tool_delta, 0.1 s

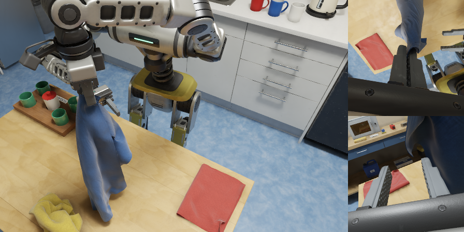R -202 625 595, 62 3 -78, -78 0 -62, 44. L -184 408 444, -1 100 0, -37 -1 93, 2. Base. Camera 1691, 1 72 69, 100 -1 0

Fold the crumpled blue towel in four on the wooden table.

R498504518497500500500 L500500500500500500498 B500500500
